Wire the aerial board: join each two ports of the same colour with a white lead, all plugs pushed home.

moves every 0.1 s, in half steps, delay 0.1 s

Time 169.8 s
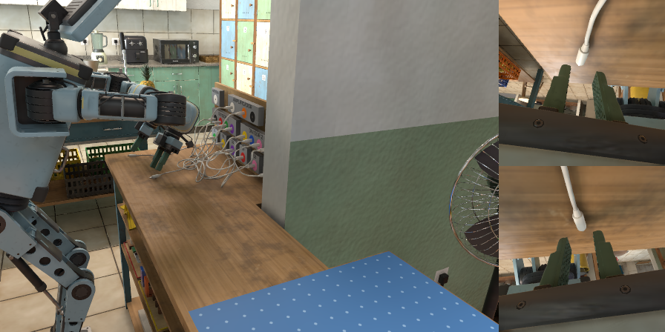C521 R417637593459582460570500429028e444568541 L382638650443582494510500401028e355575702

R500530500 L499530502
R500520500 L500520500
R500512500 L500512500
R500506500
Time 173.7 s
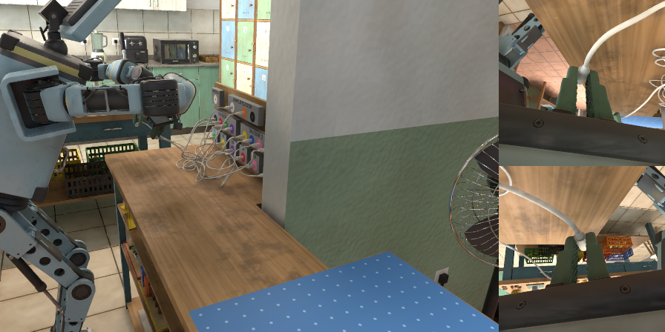C521 R417607601456582536437500422011e445552505 L391607645501582443600499501012e324563716

R535480508500538500500 L536480511500464500500
R535482505500536500500 L536482511500462500500
R536482506500536500500 L536482513500462500500
R536482506500538500500e492476486 L536482513500462500500
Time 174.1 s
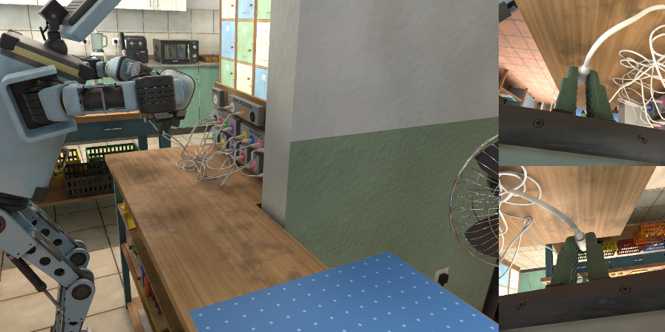C521 R425603603468582547418500443011e443549500 L399603648517582445596500529012e322561716

R540482504500538500500e492472486 L537482516500462500500
R541482502500536500500 L537482516500462500500e503482499
R541482502500536500500 L538482514500462500500
R542484500500538500500 L538484514500462500500
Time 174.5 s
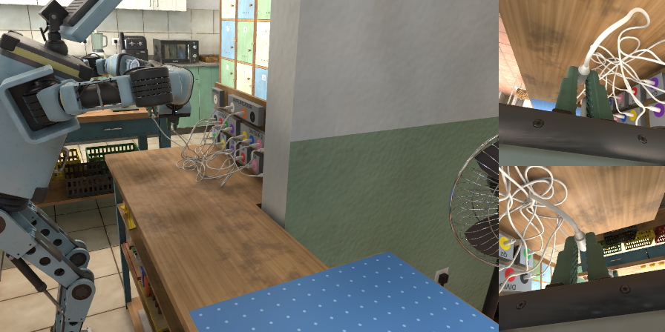C521 R434599604482582554405500468011e442544497 L407599651531582452584500555012e323558716

R542484500500538500500 L537486516500462500500
R542484500500538500500 L539484517500462500500
R543486499500538500500 L539484517501462498500
R544486497500536500500 L538484519500462500500
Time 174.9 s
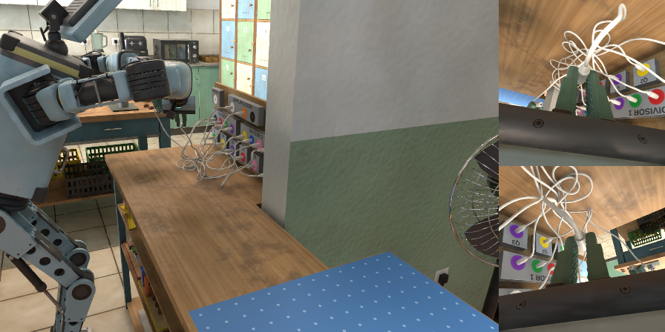C521 R443595604498582557400500497011e440540496 L415595655543582463565500576012e325555716

R545486495500536500500e493476503 L536486518500462500500e521480492
R547486496500538500500 L538486519500462500500
R545486495500538500500 L538486519500462500500
R544490494500538500500 L535488520500462500500
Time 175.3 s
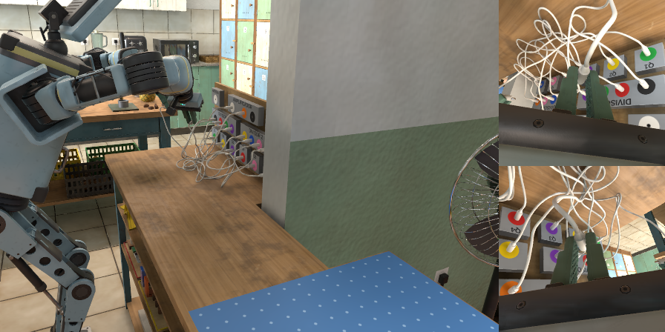C521 R453592603514582556403500524011e439536496 L424592659552582477540500591012e330552714

R546488494500538500500 L535488520500462500500
R546488494500538500500 L535490520500462500500
R545488493500536500500e498482515 L533490518500462500500
R542490493500536500500e497478520 L533488518500462500500
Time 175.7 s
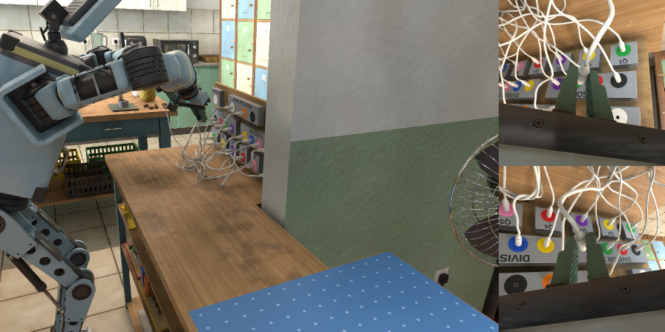C521 R463590602529582550414500551011e439533498 L431590663556582493513500599012e336549712

R543490492500538500500 L533488518500462500500
R543492492500538500500 L533492518500462500500e536482480
R543492492500538500500 L532494520500462500500e537484478
R545492493500538500500 L532492520500462500500e539482475
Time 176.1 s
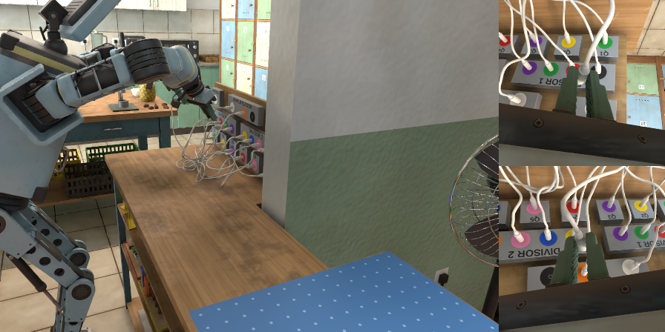C521 R473588600542582540431500573011e438529502 L439588667556582509484500599012e344546708

R549494493499536502500 L537492521500462500500
R567490495500532500500 L551488527498468499500
R580492496500526500500 L564492533500474500500
R573498503498514499500e507504535 L563498532500484500500
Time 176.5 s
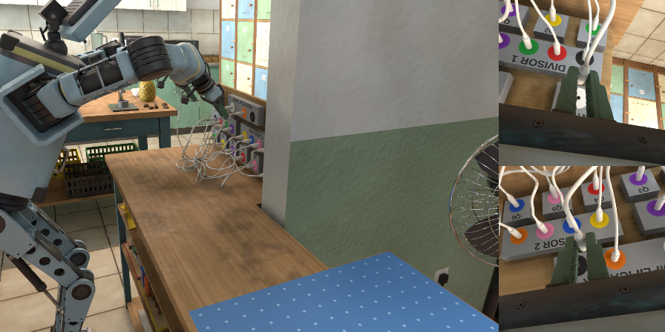C521 R485586599550582528453499588011e439528508 L448586673552583522459501591012e353543702

R556502509 L551500525
R530500509 L528502515
hold
hold
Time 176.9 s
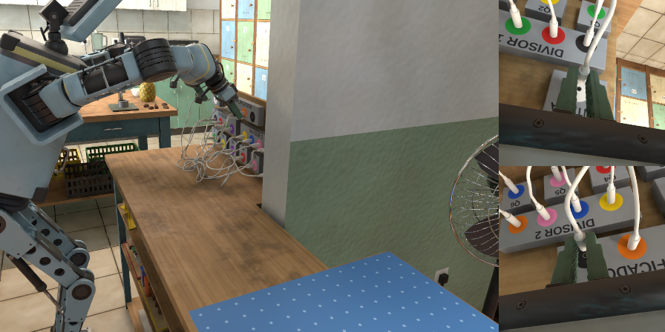C521 R495586600551582525456500590011e441529514 L458586677550583525455501589012e360544697

hold
hold
hold
hold
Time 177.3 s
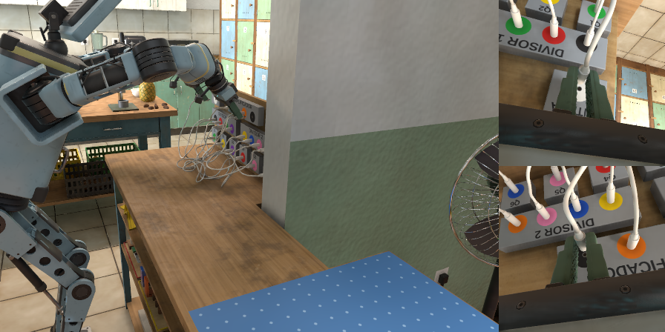C521 R495586600551582525456500590011e441529514 L457586677551582525455501589012e360544697

hold
hold
R503500499 L502500501
R513502501499500506500 L510500511
R524504503496500510500 L517502518499500502500
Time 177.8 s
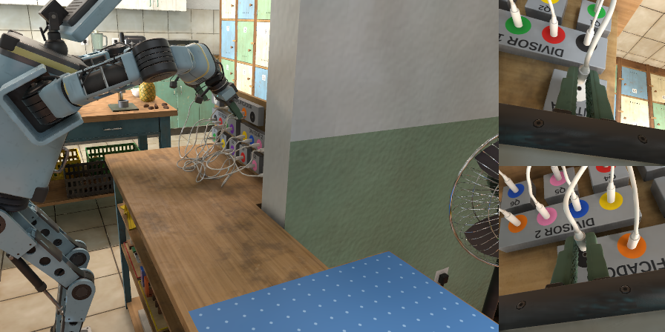C521 R496586600551582525456500590011e441529514 L458586677551582525455501589012e360544697

R525504506 L518502516
R521500508 L517502511
R515498507 L514500508
R513500506 L513500506
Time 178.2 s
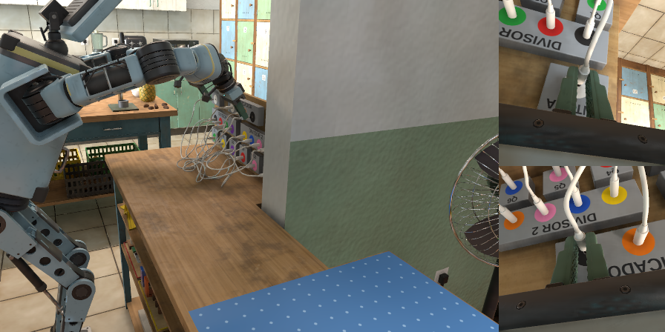C521 R501587601548585524456500590011e442532518 L462586681550583525455501589012e362545696

R515500507 L515500507
R516500508 L516502508
R518500509 L519500507
R524500510 L522500509
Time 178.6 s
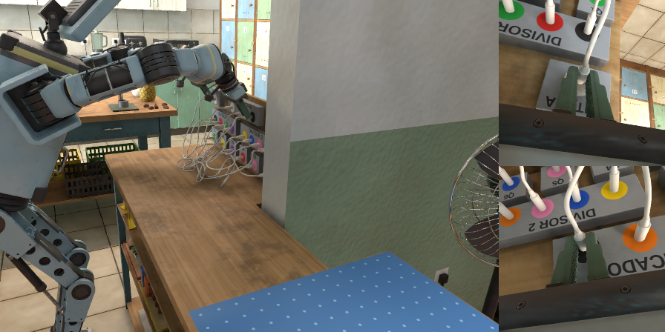C521 R503587602547585523456500590011e442533521 L464586682549583525455501589012e364546694

R526500511 L526500511e512494489
R526500511 L528500513
L528502513
L524502510
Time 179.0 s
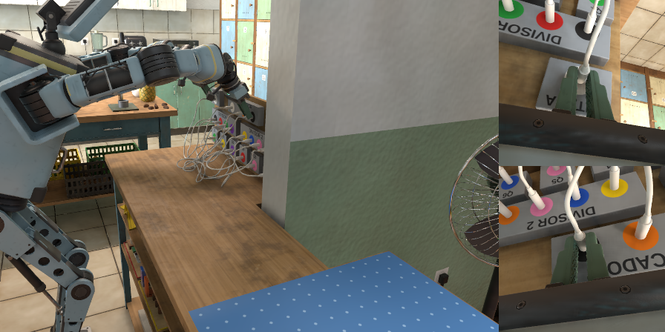C521 R504587603546586523456500590011e442534523 L465586682548584524455500589012e366545692

R510500504 L511502505
R498500499e494484482 L499502497
R497500498 L497502498
hold
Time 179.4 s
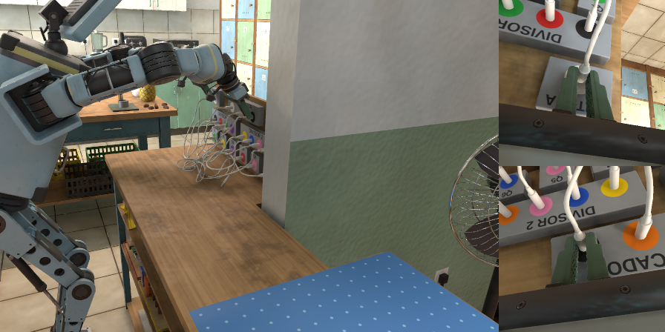C521 R504587603547585524456500590011e442533522 L465586682550583525455501589012e364545694

hold
L510502504
L521502508
L526502514
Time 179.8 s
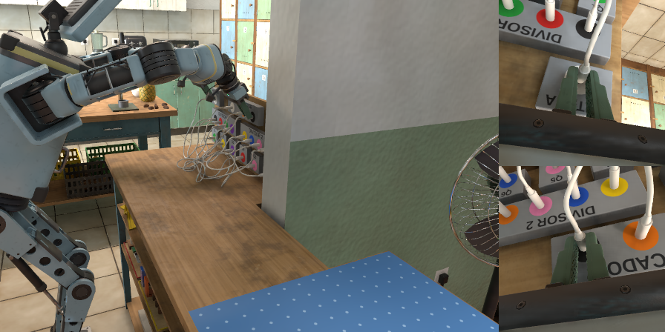C521 R504587603548584524456500590011e442532521 L465586682549584525455500589012e364545694

L528502515
L521500511
L521498508
hold
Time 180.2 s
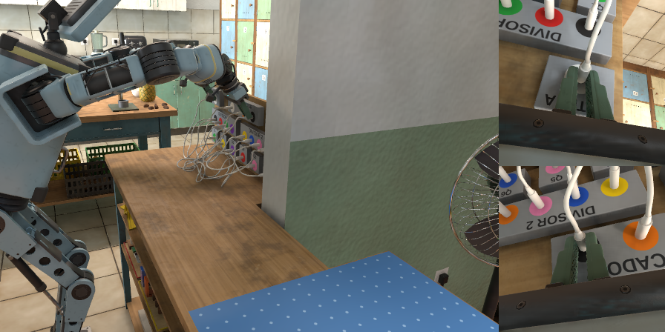C521 R504587603548584524456500590011e442532522 L466586683548585524455500589012e366546692

L519498507
L506498501
L495498497
L494498494
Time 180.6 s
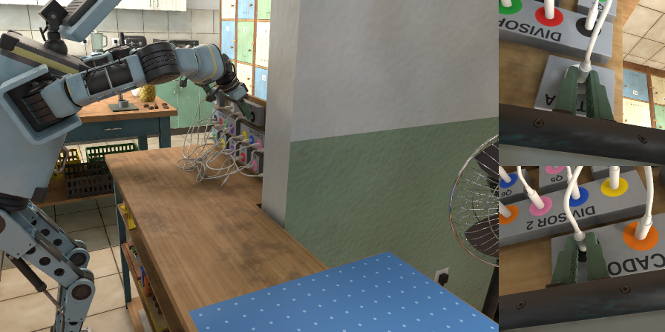C521 R504587603548584524456500590011e442532521 L466587683549584524455500589012e366546692

L494498494
hold
hold
R499500497500500500516 L494498494499500502516
hold
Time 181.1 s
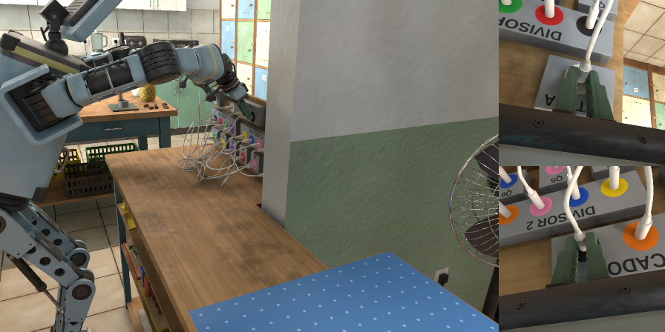C521 R504587603548585524456500590011e442532521 L466587683551583525455501589012e365546693

hold
L499498502500500500500
R494490499 L494490499
R481472493 L482474491
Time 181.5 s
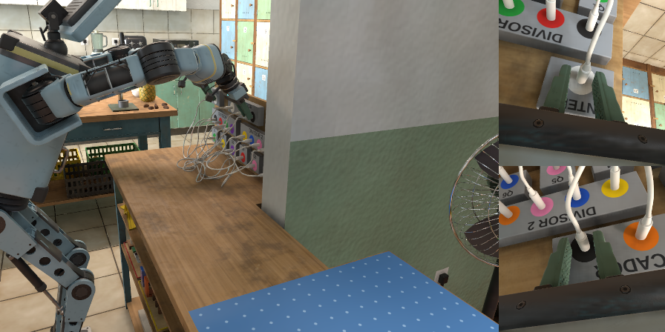C521 R503587603548585524456500590027e442532521 L465586682550583525455501589028e365546693

R462454481 L464454482e478470512
R444444472 L444444472e467464519
R431446466e490476470 L430446465e460464522
R423454464e476466445 L423456461e457470523
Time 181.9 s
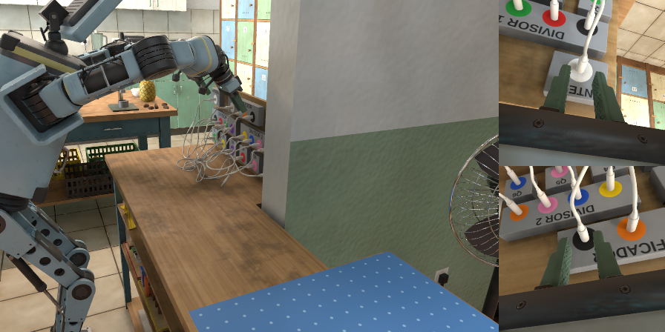C521 R496578599548584524456500590027e439527515 L458578679550583525455501589028e360541696

R418472458e476472440 L418472461e457478523
R415472459e483490437 L418470458
R423492461e490508449 L425488462
R443496471e493508462 L441494470
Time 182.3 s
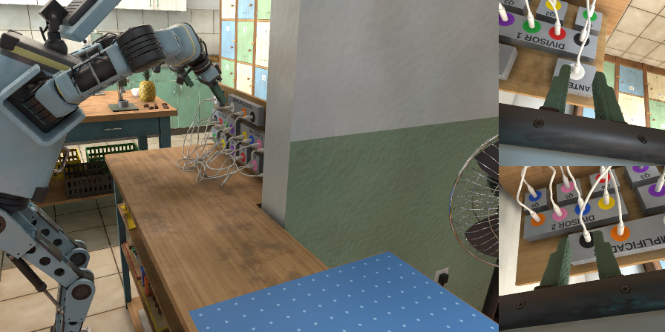C521 R478570590548584524456500590027e435522501 L440570670551583525455501589028e350535701

R464498482e497508479 L464498482
R485500493e500504493 L486498492
Re502504501
hold
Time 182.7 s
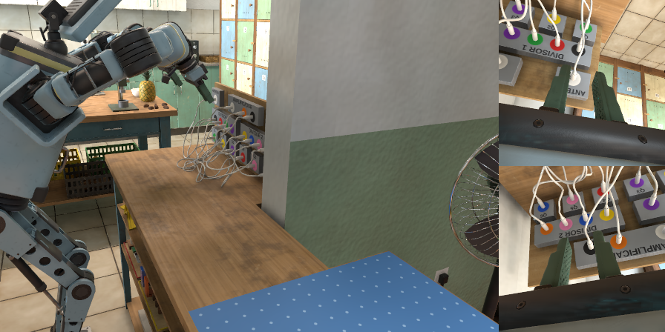C521 R470569586548584524456500590027e434524496 L432569666550583525455501589028e346533703

hold
hold
hold
hold
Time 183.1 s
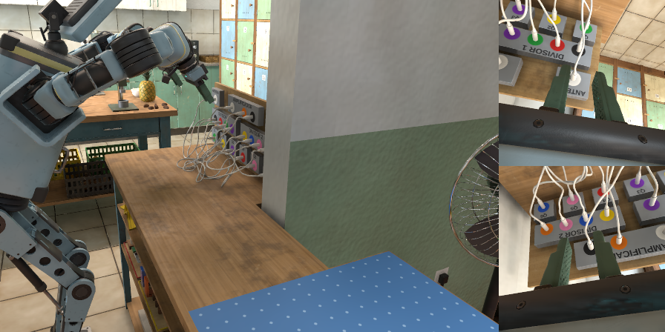C521 R470569586548584524456500590027e434524496 L432569666550583525455501589028e347533703

hold
hold
hold
hold
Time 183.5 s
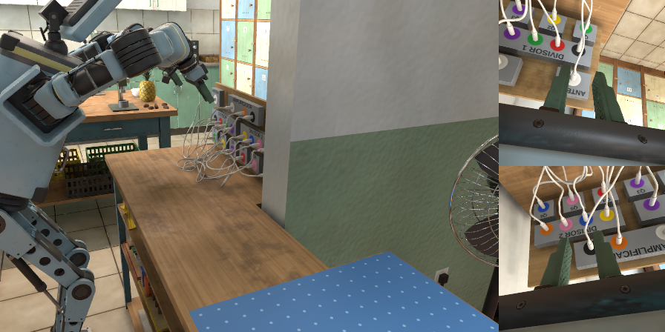C521 R470569586548584524456500590027e434524496 L432569666550583525455501589028e347533703

hold
hold
hold
hold
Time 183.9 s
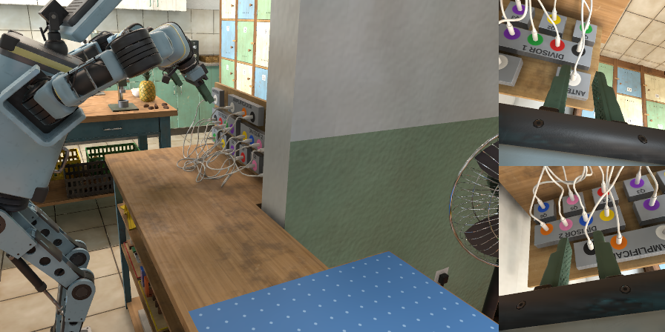C521 R470569586548584524456500590027e434524496 L432569666550583525455501589028e347533703

done
